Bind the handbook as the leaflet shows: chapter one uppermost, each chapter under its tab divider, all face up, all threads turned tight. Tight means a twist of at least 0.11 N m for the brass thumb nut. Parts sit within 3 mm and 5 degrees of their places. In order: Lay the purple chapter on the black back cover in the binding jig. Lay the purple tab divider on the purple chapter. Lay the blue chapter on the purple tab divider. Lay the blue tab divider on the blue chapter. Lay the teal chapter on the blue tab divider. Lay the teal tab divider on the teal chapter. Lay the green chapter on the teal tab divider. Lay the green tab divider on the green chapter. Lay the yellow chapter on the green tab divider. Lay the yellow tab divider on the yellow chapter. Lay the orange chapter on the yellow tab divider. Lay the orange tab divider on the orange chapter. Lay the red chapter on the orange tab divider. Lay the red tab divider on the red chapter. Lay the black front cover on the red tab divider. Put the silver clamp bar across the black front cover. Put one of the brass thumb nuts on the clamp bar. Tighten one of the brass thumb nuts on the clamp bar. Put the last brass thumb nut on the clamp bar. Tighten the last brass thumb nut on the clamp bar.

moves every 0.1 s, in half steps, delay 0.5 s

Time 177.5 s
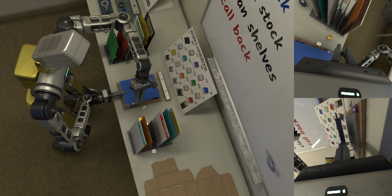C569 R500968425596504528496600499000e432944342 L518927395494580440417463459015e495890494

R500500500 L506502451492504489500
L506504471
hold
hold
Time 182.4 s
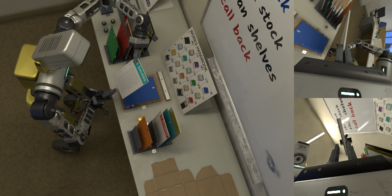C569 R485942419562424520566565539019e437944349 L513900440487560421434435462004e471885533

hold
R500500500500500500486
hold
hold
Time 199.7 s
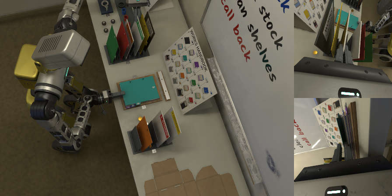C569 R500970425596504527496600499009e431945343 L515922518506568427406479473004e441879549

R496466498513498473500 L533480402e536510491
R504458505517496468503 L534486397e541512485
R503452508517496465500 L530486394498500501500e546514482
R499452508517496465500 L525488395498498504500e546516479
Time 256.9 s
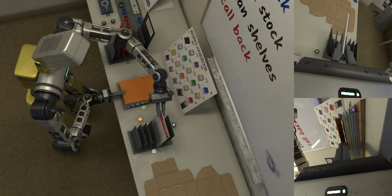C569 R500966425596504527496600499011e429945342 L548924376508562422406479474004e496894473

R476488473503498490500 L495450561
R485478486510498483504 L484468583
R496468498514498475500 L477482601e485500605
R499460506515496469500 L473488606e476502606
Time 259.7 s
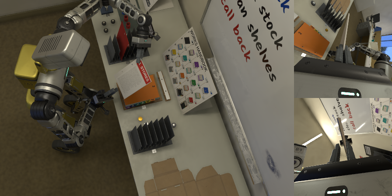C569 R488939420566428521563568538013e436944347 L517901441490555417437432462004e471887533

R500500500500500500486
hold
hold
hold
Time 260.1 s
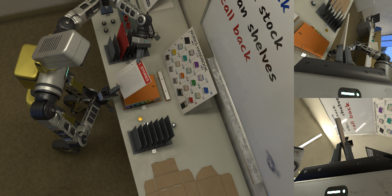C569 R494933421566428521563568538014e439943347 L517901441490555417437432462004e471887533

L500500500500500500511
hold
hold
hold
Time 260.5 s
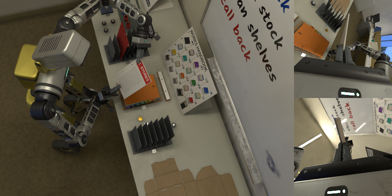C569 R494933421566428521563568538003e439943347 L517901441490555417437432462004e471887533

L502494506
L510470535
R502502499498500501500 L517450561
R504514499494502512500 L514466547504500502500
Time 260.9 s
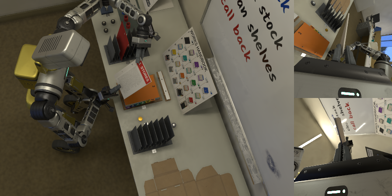C569 R494933422566428521563568538003e439943347 L517901441490555417437432462015e471887533

R510528500488504524500 L505502511510502503500
R513538498485504531500 L501546477517504507500
R513540498482504533500e487496475 L499580461524504510500
R512542496482504533500 L500598453528504512500
R510540497482504533500 L502602452530504510500
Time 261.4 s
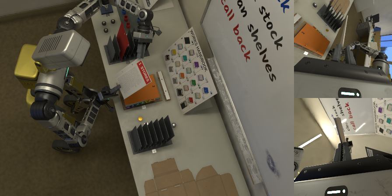C569 R494934421567429521562570537003e438943346 L520894449490555417437432462015e469885535

R510542497482504533500 L500602453530504510500e544512448
R510542497482504533500 L500600453530504510500
R510540497483504532500 L502600452530504510500
R509542496485504533500 L502602452531504512500
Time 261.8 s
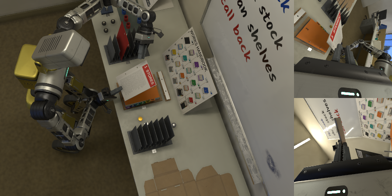C569 R497942421582450526544586526003e435943341 L520906444485566426440434454015e476887528

R508542494483504535500 L500598453530504510500
R506538495482504530500 L499588458529504509500
R504526499490502520500 L500554476518502504500
R502512499494500509500 L500518493506502501500
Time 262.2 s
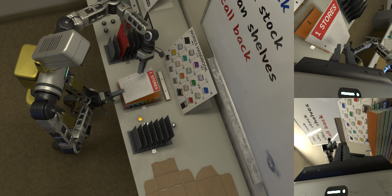C569 R499951421593476529522597512003e431943338 L520928434476578443443441443015e485891516

R500502500
R502500499500500500500
hold
hold
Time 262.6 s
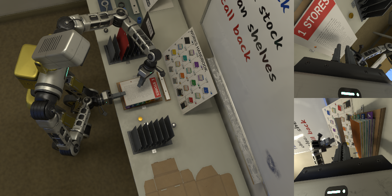C569 R501960420596502527498600500003e429943337 L521947425468586461446450433015e492896501

R496500515 L494478526490508490500
R491500529 L487456554482516479500e468480582
R490504530e506510525 L482446570480520475500
R494510519e506506518 L479446567478520476500
R499516508e502504513 L481446563478520476500
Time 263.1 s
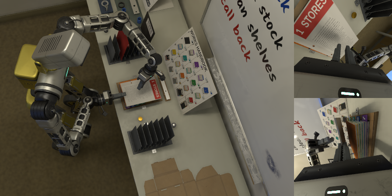C569 R501960420596505528496600498003e429943336 L521948424468587462445450433015e492896501

R498518504e499502508 L481446566478520476500
R498516501 L479446567478520476500
R500514500 L481446566478520476500
L481446566480520475500
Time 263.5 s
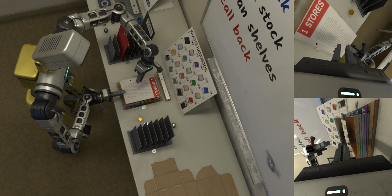C569 R500961424596505527496600499003e430945341 L518939436476586455431452446015e484892518

R500502500 L479448567480520475500
L478454572482516479500
L478464578484510482500
L476476586487504485500
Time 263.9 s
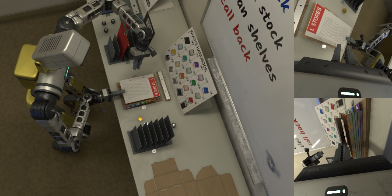C569 R500965425596505528496600499003e429945342 L513928450484581444416458464015e470888533

L477486594489498488500
L474494600493494493500
L475498605495490494500
L473502606495488494500
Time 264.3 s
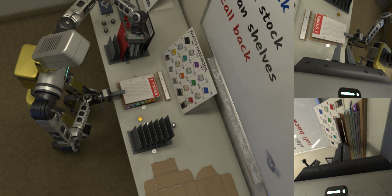C569 R500966425596505527496600499003e429945342 L509917465490575434407470480015e454883544

L474506603494490495500e428470506
L473510596496492498500e447484502
L475514585499496498500
L481514559
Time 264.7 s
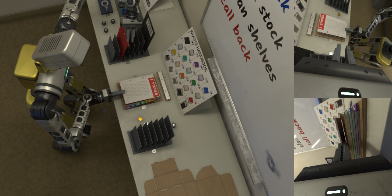C569 R500966425596505528496600499003e429945342 L504914485498570429405477480015e435875550

L489510533500500500500
L497506512
hold
hold
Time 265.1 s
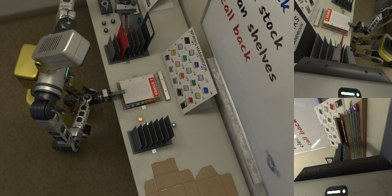C569 R500966425596505528496600499003e429945342 L498916507505568427406479474015e422871550

hold
L495522496
L491542494
L491552494
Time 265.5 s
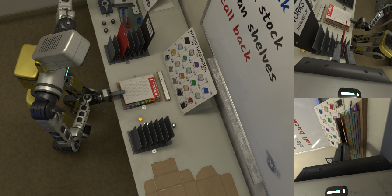C569 R500966425596505528496600499003e429945342 L496918513506568427406480474015e421870550

L492548496
L495530496
hold
hold
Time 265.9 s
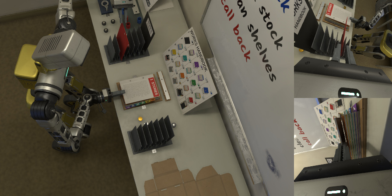C569 R500966425596505528496600499003e429945342 L495922512506568427406479474015e421870550

R500500500500502500510 L500500500500500500485
R500500500500502500508
hold
L500500500
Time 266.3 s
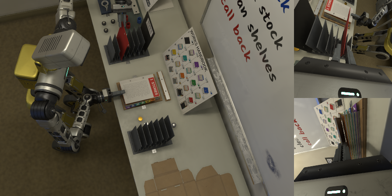C569 R500966425596505528496600499003e429945342 L494929512506568427406479474015e422870550

R498500497 L502494499
R485498483 L509470489
R474496472500498497500 L520444473
R476490473506498491500 L528444447
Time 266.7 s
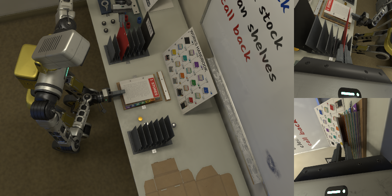C569 R500966425596505527495600499011e429945343 L494929511506568427406479474001e422870550

R487480485510498483503 L531456423
R496468498513498473500 L533466407
R504462505514496468504 L536470400
R503460508517496465500 L535472398
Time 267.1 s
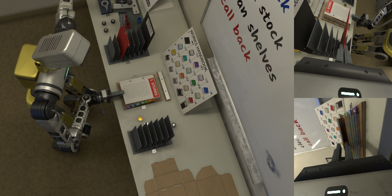C569 R497965422596504527496600499011e427944339 L496923509506568427406479474001e422870550

R500460507517496465500 L533472399500498503500
R494460505517496465500 L530472404499496508500
R490462500517496465504 L525472408497494517500
R486466498518496467500 L519474414496490525500
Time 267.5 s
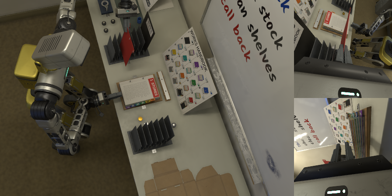C569 R495959421595485529514599507016e427944338 L503915490505568427406479474001e431874550

R482468496518496467500 L517476418495488531500
R478470494517496465500 L517476421493486535500
R474474492517496465503 L515476422494486536500e569506462
R474478492517496468500e518500524 L512476422494486536500
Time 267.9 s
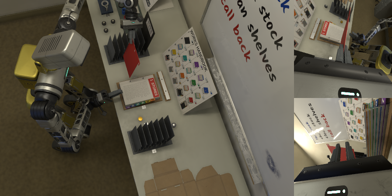C569 R494951421586458528537590520020e431944342 L509909470503568427408473472001e446880547

R477480492514496472500 L513474426495486534500
R486488495509498481500 L510484449498490524500
L506492474498496511500
L501496492498498504500
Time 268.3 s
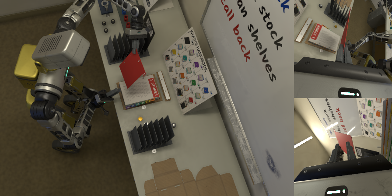C569 R490944420572435523557575533023e433945347 L513904452493565424421450465001e463884539

hold
L500500500
hold
R503496500500500500495
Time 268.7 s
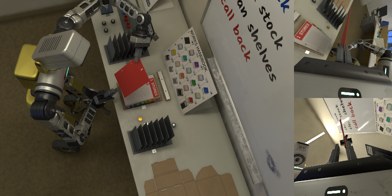C569 R487942419562424520566564539023e436945350 L515900441487561422433437461001e472884533

R514482505
R526466508500500500490
R533460511
R531462509
R519476506
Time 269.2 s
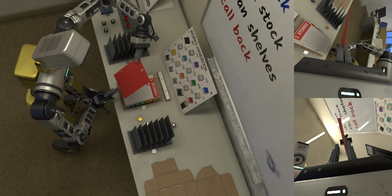C569 R487942419562424520566564539023e436945350 L515900441487561422434436461001e472884533

hold
hold
R500500500500500500486
hold
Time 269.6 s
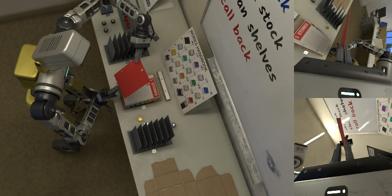C569 R493934421562424520566564539013e439943349 L515900441487561422434436461001e472884533

hold
hold
L500500500500500500514
hold
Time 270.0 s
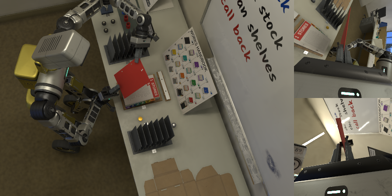C569 R494933421562424520566564539003e440943349 L515900441487561422434436461001e472884533

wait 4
L502496506
L511470532
R503502500498500504500 L521446556
R506514501492502513500 L517462544503500500500
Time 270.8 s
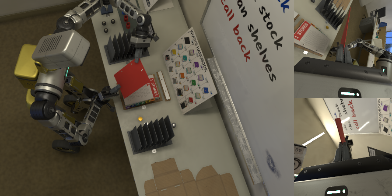C569 R494933421562424520566564539000e440943349 L515900441487561422434436461012e472884533

R509528499488504524500 L507500513508502504500
R510536497485504531500 L501544482515502507500
R513538498483504535500 L503578463521500509500
R513540498483504535500 L504598455525502511500
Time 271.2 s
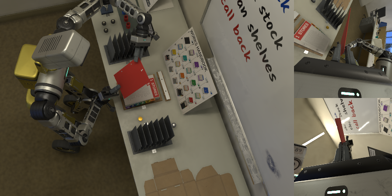C569 R494933421562424520566564539000e440943349 L517896445487561422434436461015e471882534

R513540498483504535500 L506602454527502510500
R512540499483504535500 L504604455527502510500
R510540497482504533500 L504602455525500511500e540516446
R509540496482504533500 L504602455527500513500
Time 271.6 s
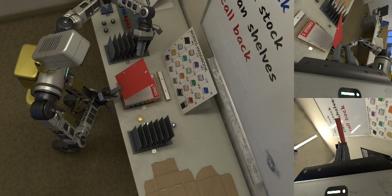C569 R496939421575439524554578531000e436943344 L518898447485566426436437457015e475883530

R509542496483504535500e491498487 L504602455528500512500
R509542496483504535500 L504602455527502510500
R509538496483504532500 L505594459524502510500
R506532498487502527500 L503562473516500505500
